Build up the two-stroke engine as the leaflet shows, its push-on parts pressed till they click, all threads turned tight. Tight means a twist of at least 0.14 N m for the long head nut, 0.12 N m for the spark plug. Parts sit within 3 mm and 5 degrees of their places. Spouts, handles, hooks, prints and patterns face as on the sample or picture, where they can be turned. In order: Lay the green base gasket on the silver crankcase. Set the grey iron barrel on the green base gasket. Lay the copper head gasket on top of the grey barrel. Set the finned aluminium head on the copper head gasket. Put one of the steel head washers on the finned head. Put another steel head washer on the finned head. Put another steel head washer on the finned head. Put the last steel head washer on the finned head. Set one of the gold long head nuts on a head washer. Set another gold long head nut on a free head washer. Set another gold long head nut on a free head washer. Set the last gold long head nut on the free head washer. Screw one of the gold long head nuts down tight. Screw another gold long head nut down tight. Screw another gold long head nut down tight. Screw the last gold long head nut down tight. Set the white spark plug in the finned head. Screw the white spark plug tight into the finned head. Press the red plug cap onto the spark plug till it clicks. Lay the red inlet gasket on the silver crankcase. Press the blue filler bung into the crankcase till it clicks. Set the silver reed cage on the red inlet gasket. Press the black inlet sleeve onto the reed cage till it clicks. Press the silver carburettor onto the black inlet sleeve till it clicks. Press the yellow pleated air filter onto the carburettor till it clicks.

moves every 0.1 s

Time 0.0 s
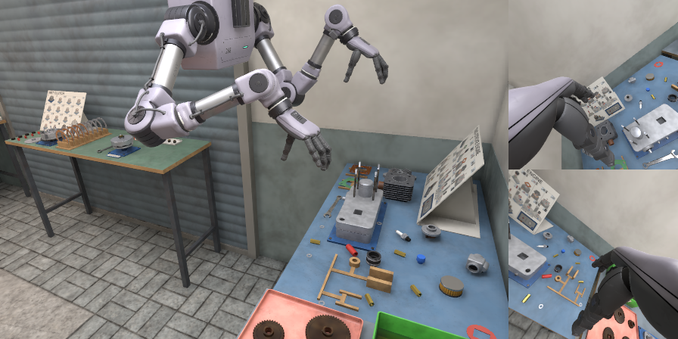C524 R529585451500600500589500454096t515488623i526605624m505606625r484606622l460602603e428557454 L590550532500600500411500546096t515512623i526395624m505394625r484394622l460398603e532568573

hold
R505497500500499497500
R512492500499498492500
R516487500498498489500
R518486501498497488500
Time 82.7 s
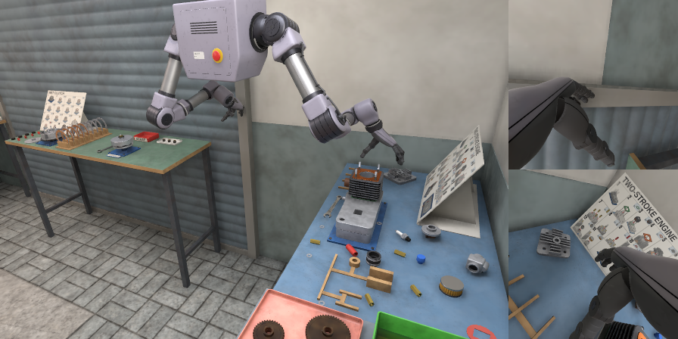C524 R622637558485599499598515484096t515476617i527619616m505620617r483620614l458614594e553579498 L465617678463574557422508438096t515512623i526395624m505394625r484394622l460398603e396588589

R501519500t500498499e501519499 L500519500e499520501
R500520500e501520499 L500520500e499520500
R500520500e501520499 L500521500e500521500
R500520499e501520499 L500520500e500521500
R500520500e501520499 L500520500e500521501
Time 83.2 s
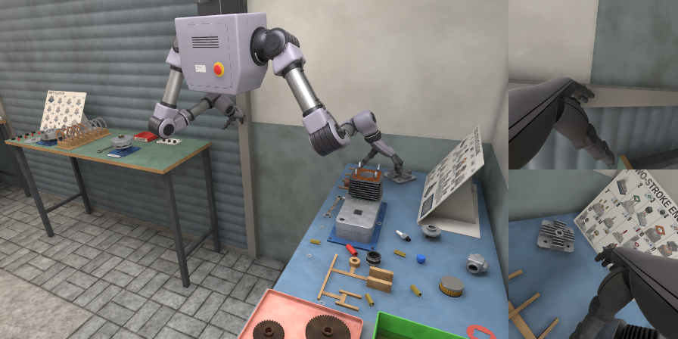C524 R622648558485599499598515484096t515475617i527619616m505620617r483620614l458614594e553590498 L465628678463574557422508438096t515512623i526395624m505394625r484394622l460398603e396599589

R500517500e503518498 L500517500e499521502
R500511500e504513496 L500511500e499517503
L500503500
hold
hold
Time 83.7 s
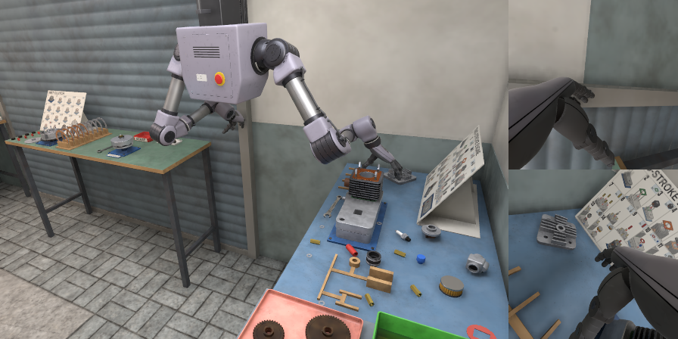C524 R622653558485599499598515484096t515475617i527619616m505620617r483620614l458614594e554595497 L465632678463574557422508438096t515512623i526395624m505394625r484394622l460398603e396606590

hold
hold
R511502509501495499500
R522503519501490497500
R530503526501486496500
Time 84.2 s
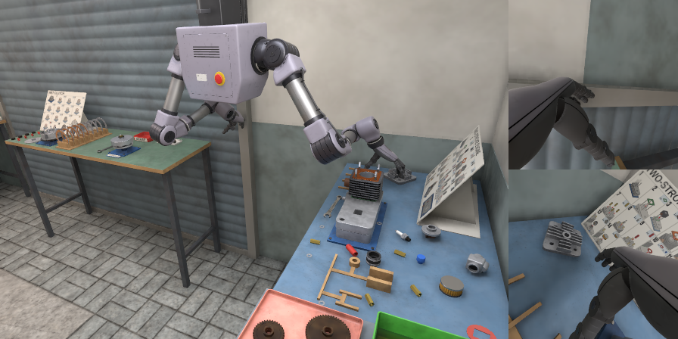C524 R628654563487599499599513494096t515475617i527619616m505620617r483620614l458614594e555597501 L465633678463574557422508438096t515512623i526395624m505394625r484394622l460398603e396606590

R534504528501485496500
R536505529502484495500
R536504530502483495500
R535504530502484495500
R534504528502485495500
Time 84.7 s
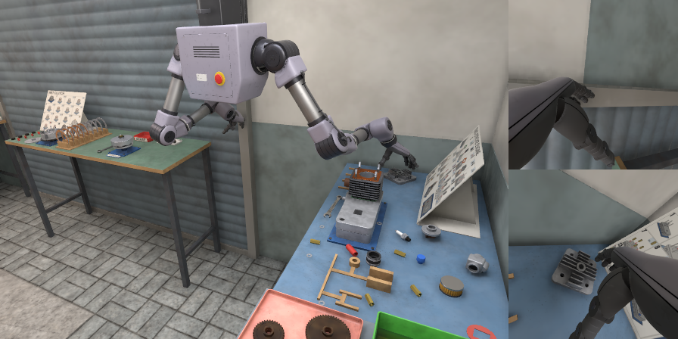C524 R647656580495600499597505524096t515475617i527619616m505620617r483620614l458614594e562602520 L465633678463574557422508438096t515512623i526395624m505394625r484394622l460398603e396606590

R530504525502486495500
R526505521501489496500
R518508515501492497500
R512510510501494498500
R505507504
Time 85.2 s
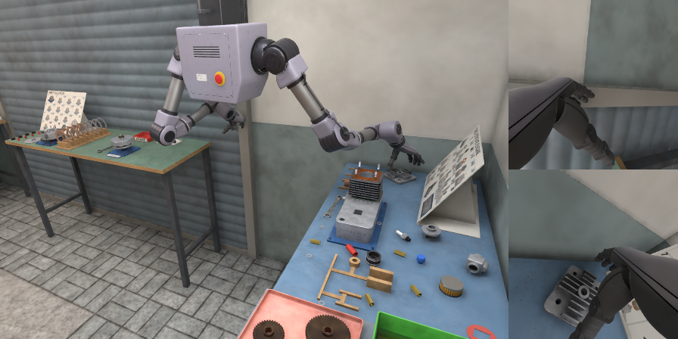C524 R658660588500600501591500540096t515475617i527619616m505620617r483620614l458614594e568601534 L465633678463574557422508438096t515512623i526395624m505394625r484394622l460398603e396606590

hold
hold
hold
R500508499
R500516500500500499500
R500519500
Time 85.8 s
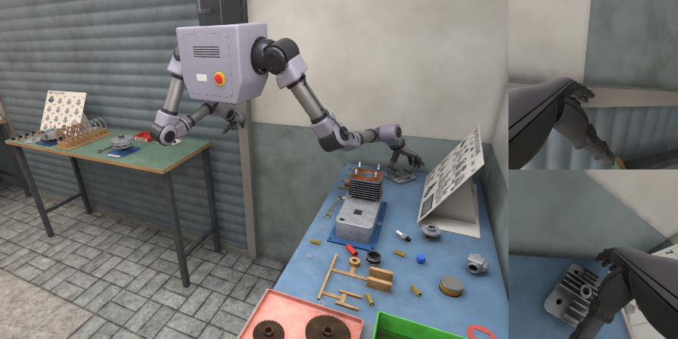C524 R658664588501600501591499540096t515475617i527619616m505620617r483620614l458614594e567602536 L465633678463574557422508438096t515512623i526395624m505394625r484394622l460398603e396606590

R500518500
R501514500
R500511500
hold
R500502500
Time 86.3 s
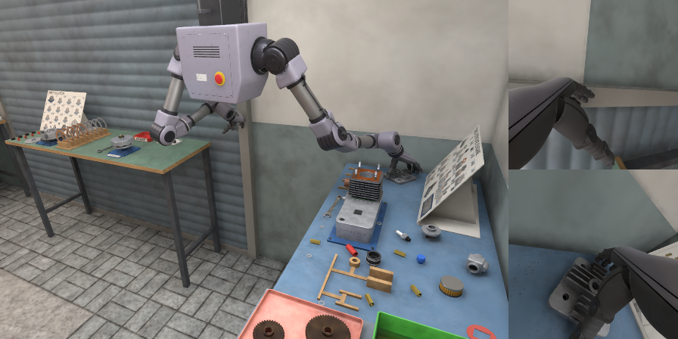C524 R658671588501600501591499540096t515475617i527619616m505620617r483620614l458614594e567602539 L465633678463574557422508438096t515512623i526395624m505394625r484394622l460398603e396606590

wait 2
Rt500502501i500497502m500498502r500498501l500498502
Rt500505502i499494504m500495504r501494504l501495504
Ri499494504m500494504l501495504
Ri499494504m500494504r501495503l501495503
Rt500503501i499494503m500494503r501495503l501495503
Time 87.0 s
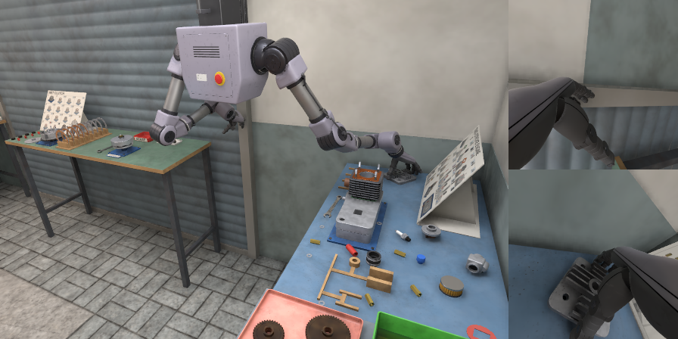C524 R658671588501600501592499540096t515479619i527613621m505614622r483614617l459609598e567602540 L465633678463574557422508438096t515512623i526395624m505394625r484394622l460398603e396606590

Ri499493504m500494503r501495503l501495503
Rt500502501i499494503m500494503r500495503l501496503
Rt500502501i500499500m500495502r500495502l501497503
Rt500504503m500495501r500495501l501497502
Rm500495500r500495501l501497502
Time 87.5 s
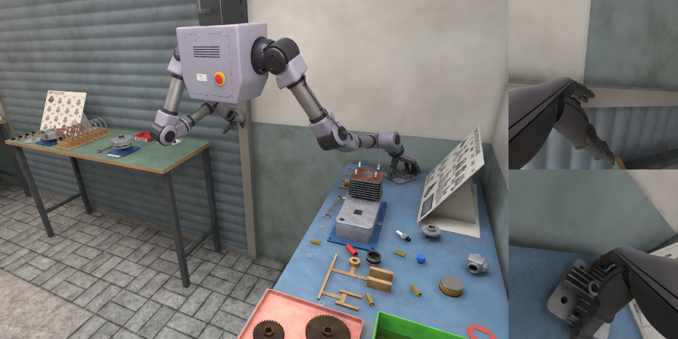C524 R659670589502600501591498540096t515481620i526608623m505605625r484606621l460603603e567602540 L465633678463574557422508438096t515512623i526395624m505394625r484394622l460398603e396606590

Rt500501500m500495500r500495500
Rt500502500m500495500r501494500
Rm500495500r500495500l500498501
Rm500495500r501494500
Rt500503501i500498501m500501500r500498500l500498501
Rt500524506i499488504m500495501r500497501l501496502
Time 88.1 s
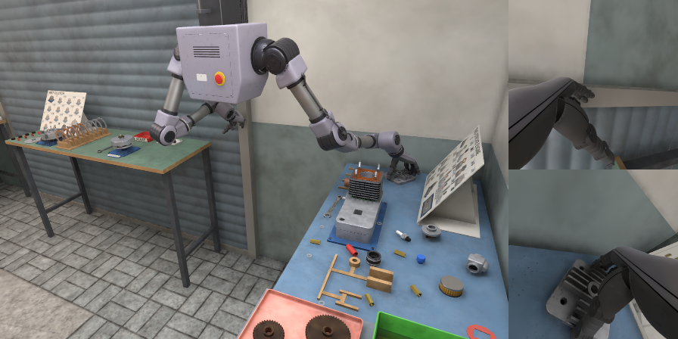C524 R659670589502600501592498540096t515480619i526606624m505599625r485598621l461599605e567602539 L465633678463574557422508438096t515512623i526395624m505394625r484394622l460398603e396606590

Rt501546505i498477505m500489500r500496501
Rt502561500i498468505m500482500r501490501
R500501500t502558499i498468504m500481499
Ri498468504
Ri498468504m500480499
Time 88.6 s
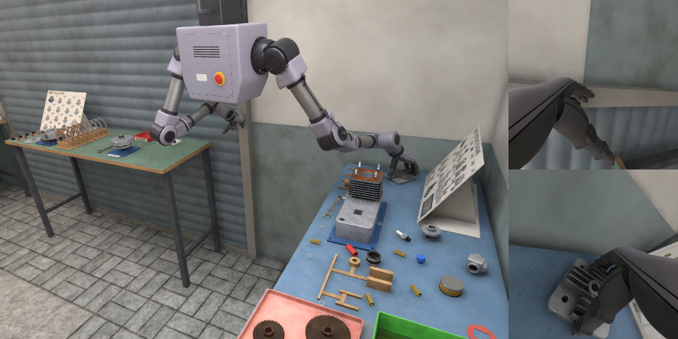C524 R658670588501600501592499540096t515488622i526604625m505601625r484600621l462596606e567602539 L465633678463574557422508438096t515512623i526395624m505394625r484394622l460398603e396606590

Ri498469504m500479499
hold
R500501500
R500495500t502553498i498466505m500476499r501487502
R498488500
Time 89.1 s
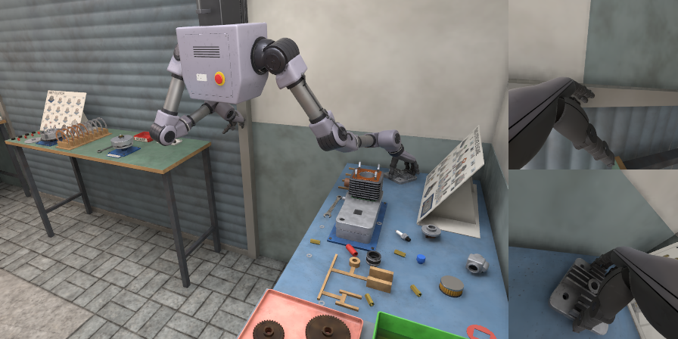C524 R658669588501600500592499540096t515491623i526608624m505604625r485598622l462596606e567602539 L465633678463574557422508438096t515512623i526395624m505394625r484394622l460398603e396606590

R494481502500496500500t502551497i497464505m500473498
R490473505500492500500i497463505r500491501
R485467506500489500500
R480464507500486500500
R476462508500484500500
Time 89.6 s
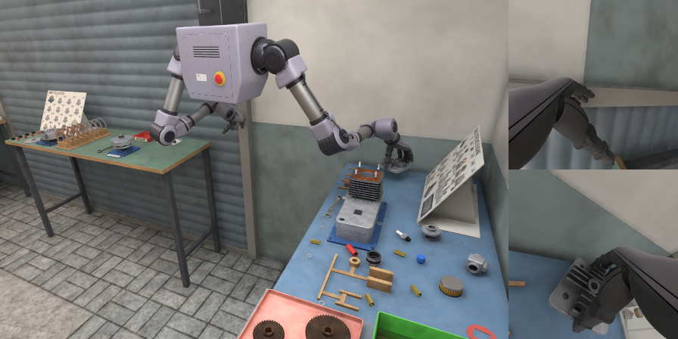C524 R650654591501600500582499557096t515491623i526607624m505604625r485598622l462596606e565602528 L465633678463574557422508438096t515512623i526395624m505394625r484394622l460398603e396606590

R474460509500483500500
R474460509501483500500t501550497i497463505
R473459509501482501500
R474460509500483501500
R474459510500483500500
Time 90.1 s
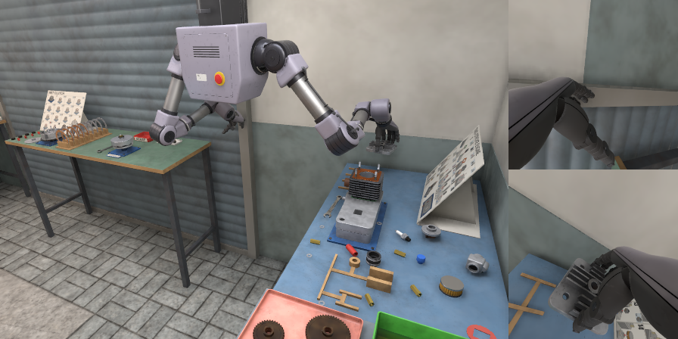C524 R635633595501600500561499579096t515491623i526607624m505604625r485598622l462596606e569595513 L465633678463574557422508438096t515512623i526395624m505394625r484394622l460398603e396606590

R474460509500482500500
R473460509500482500500
R475463508500484501500t502549498i497463505m500472499
R477465508500485501500
R480468507500487500500
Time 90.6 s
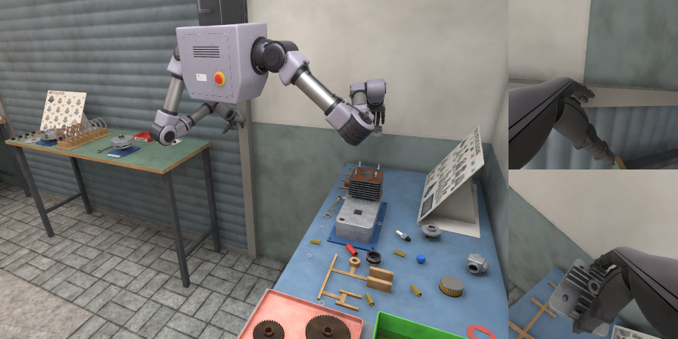C524 R621615599501600500534500594096t514490623i526605625m505602626r485596622l462596606e577583505 L465633678463574557422508438096t515512623i526395624m505394625r484394622l460398603e396606590

R483473506501489500500
R489483504501493501500t502549498i498466504r500492500
hold
hold
R501498501500500500500
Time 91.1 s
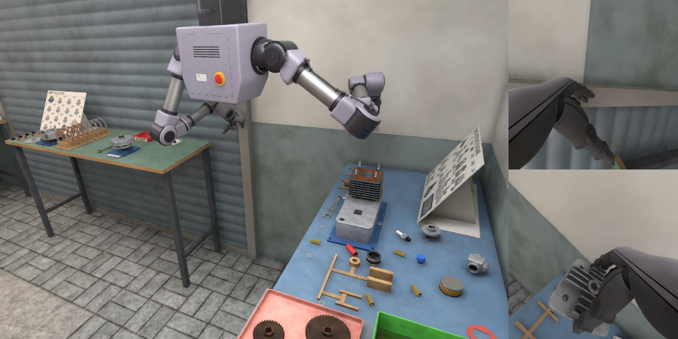C524 R617609600500600501527499596096t514490623i526605624m505602626r485597622l462596606e581577502 L465633678463574557422508438096t515512623i526395624m505394625r484394622l460398603e396606590

hold
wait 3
Rt503548498i498465504r500492501
R501498501
hold
Rt503548499i498465504r500491501
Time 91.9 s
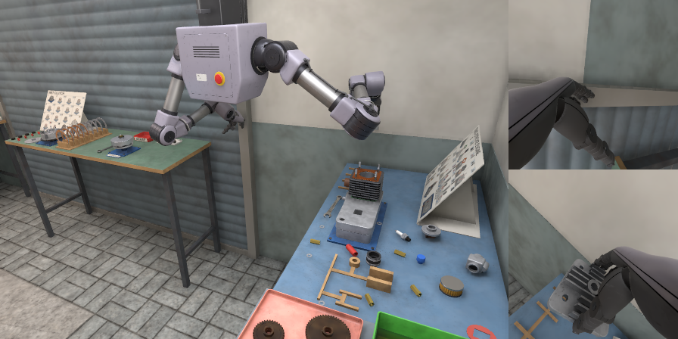C524 R618609601501600501526499596096t515490623i526605625m505602626r485596622l462596606e581578503 L465633678463574557422508438096t515512623i526395624m505394625r484394622l460398603e396606590

hold
hold
B497499498
Rt501547499i498464504r500492501 B487497493
B473493485
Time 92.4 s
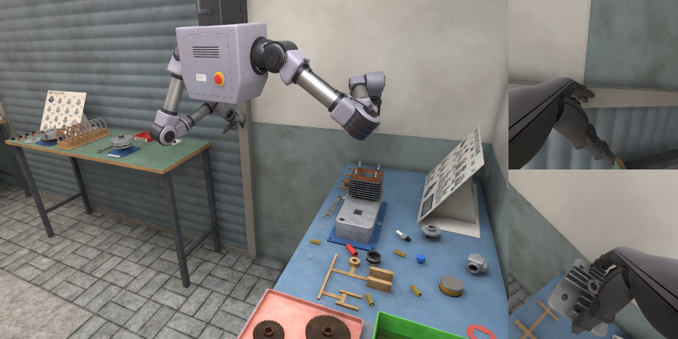C524 R617609598501600501527499596096t516489623i526605624m505602626r485596622l462596606e580578500 L465632677464574557421509439096t515512623i526395624m505394625r484394622l460398603e395606589

B460490478
B451488473
B444487469
B440486466
B441486467
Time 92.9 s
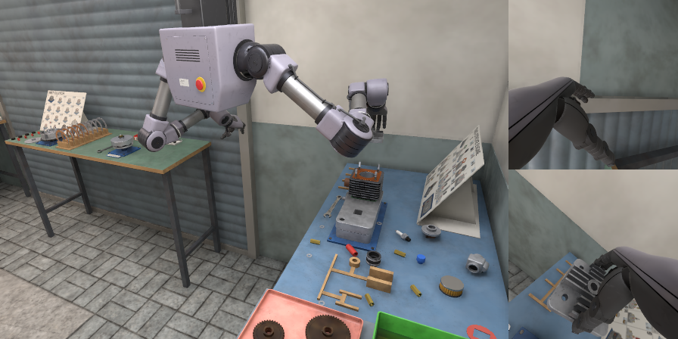C524 R608609557501600501537499593096t516489623i526605624m505602626r485596622l462596606e561578464 L465633651470574560415508448096t515512623i526395624m505394625r484394622l460398603e387606572

B447487470
Rt501547499i498464504m500474498r500492501 B456489475
Ri498464504r500492501 B466492480
Ri498464504m500473498r500492501 B479495488
Ri498464504r499493500 B492498496
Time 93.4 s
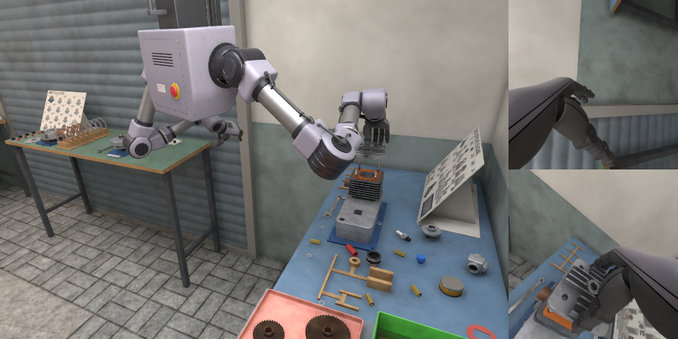C524 R597610523501600501545499589096t516489623i526605624m505602626r485596623l462596606e542578435 L462633629475574563411508455096t515512623i526395624m505394625r484394622l460398603e378606558

Rt500548499i498464504r499493500
Ri498463504r499493500
Ri498464504r500492501
Ri498464504r500491501
Ri498464504r500491501
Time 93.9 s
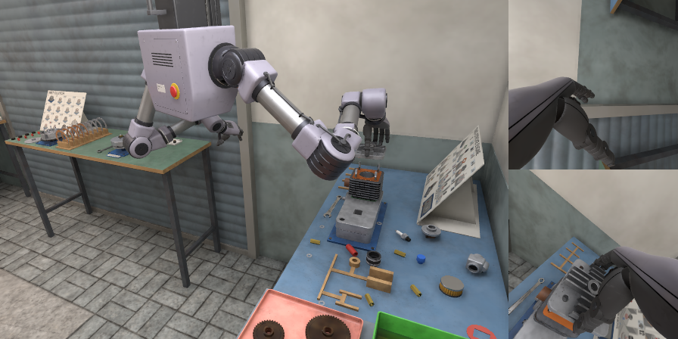C524 R597609524501600501545499589096t514489623i526605624m505602626r485597622l462596606e542578436 L463633630475574563411508455096t515512623i526395624m505394625r484394622l460398603e378606558

Rt502547499i498464504r499492501
Ri498463504r499492501
Ri498463504r499492501
Ri498463504r499492501
R500501500i498464504r499493501
R500510498t503547499i498464504r499493500
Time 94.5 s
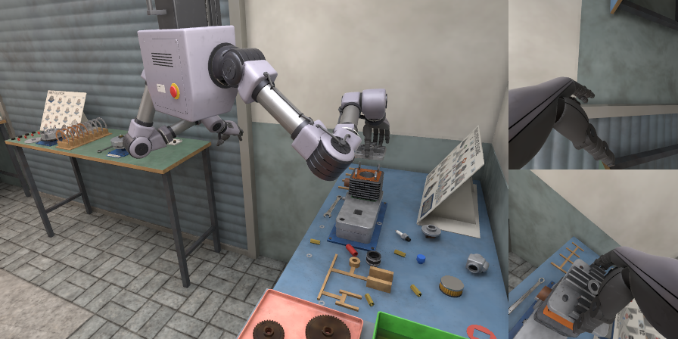C524 R597610524501600501545499589096t514490623i526605624m505602626r485596623l462596606e542578436 L463633630475574563411508455096t515512623i526395624m505394625r484394622l460398603e378606558

R500519497i498464504r499493500
R500521498500501500500i498463504r499493500
R501518499i498463504r499492501
R501508500i498463504r499492501
Ri498463504r499492501
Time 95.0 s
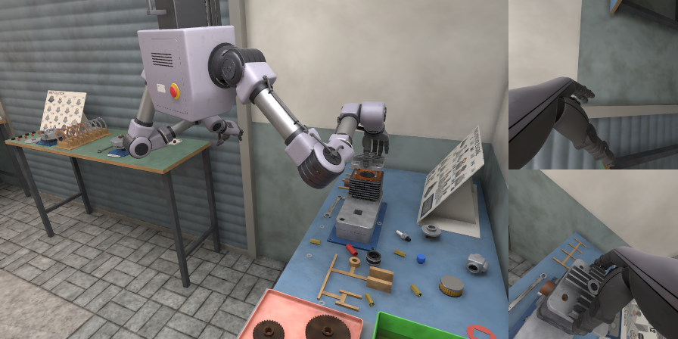C524 R597619523500600501546499589096t515490623i526605624m505602626r485596622l462596606e537585438 L463633630475574563411508455096t515512623i526395624m505394625r484394622l460398603e378606558

Ri498463504r499492501
R500498500i498463504r499493501
Ri498463504r499493501
Ri498463504r499493500
R501499500i498463504r499493500
R500501499502500499500i498463504r499493501
R499503499504499499500t501548498i498463504r499492501
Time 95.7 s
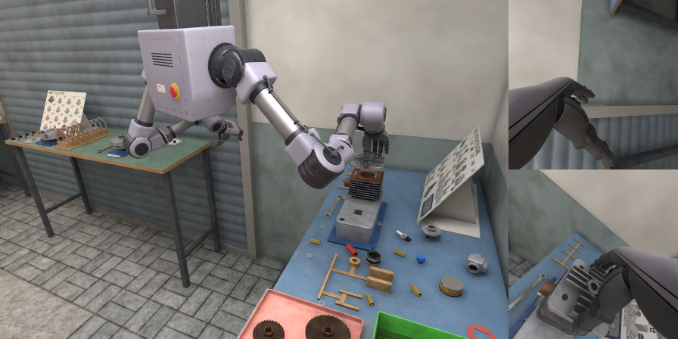C524 R597620523501600502546498589096t515490623i526605624m505602626r485596622l462596606e537584437 L463633630475574563411508455096t515512623i526395624m505394625r484394622l460398603e378606558

R499503499i498463504r499492501
R500503500i498463504r499493500
R501503501i498463504r499493500
R501503500i498463504r499493501
R500502500i498464504r499492501
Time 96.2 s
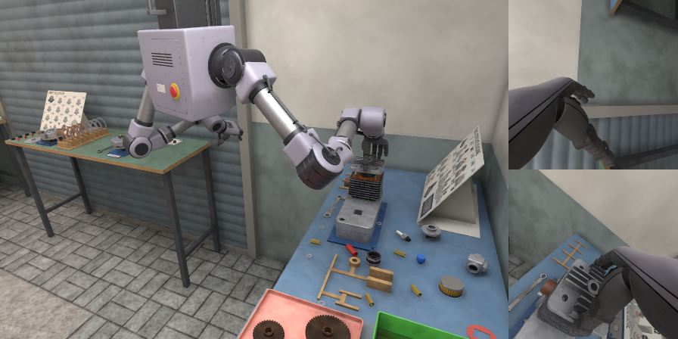C524 R597622523501600504545496589096t515490623i526605625m505602626r485596622l462596606e535584436 L463633630475574563411508455096t515512623i526395624m505394625r484394622l460398603e378606558

R500502500i498464504r499492501
Ri498464504r499493500
Ri498463504r499493501
Ri498463504r499493501
Ri498464504r499493501
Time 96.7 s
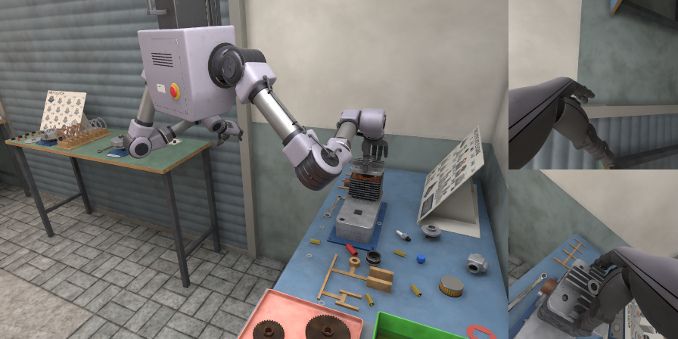C524 R597623523501600504545496589096t515490623i526605624m505602626r485596623l462596606e535585436 L463633630475574563411508455096t515512623i526395624m505394625r484394622l460398603e378606558

R500500500i498464504r498494500
R500505500i498464504r498494500
R500510500i498463504r498494500
R501511500i498463504r499493501
R501510500i498464504r499492501
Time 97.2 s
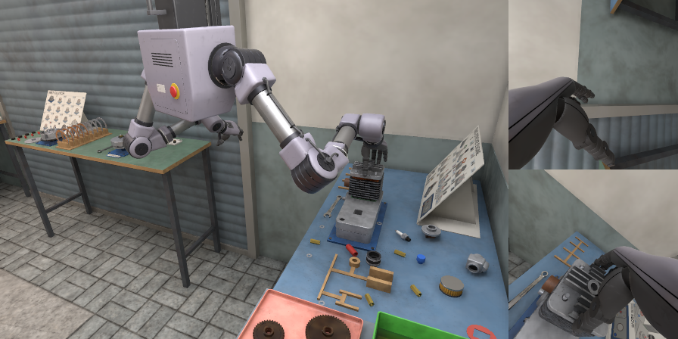C524 R597628523501600504545496589096t515490623i526605624m505602626r485596622l462596606e533588438 L463633630475574563411508455096t515512623i526395624m505394625r484394622l460398603e378606558

Ri498464504r499493501
R500500500i498464504r498493501
Ri498464504r498493501
Ri498463504r498493501
Ri498464504r498494500
R500501500i498464504r498494500
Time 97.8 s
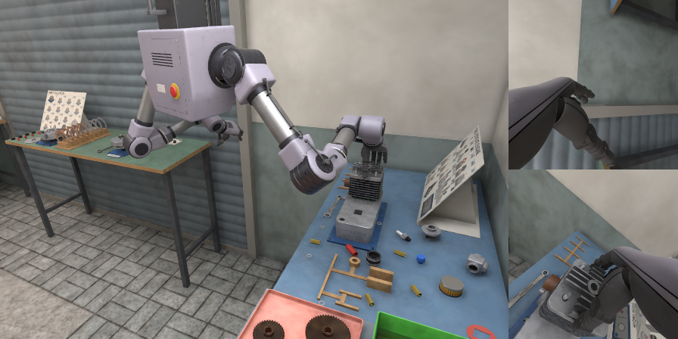C524 R597629523501600504545496589096t515490623i526605624m505602626r485596622l462596606e532590439 L463633630475574563411508455096t515512623i526395624m505394625r484394622l460398603e378606558

R500503500i498464504r498494500
R500504500i498464504r498493501
R500498500t502548498i498463504m500474499r498493501
R500498500i498464504r498493501
Ri499464504r498493501
Ri499464504r498494501
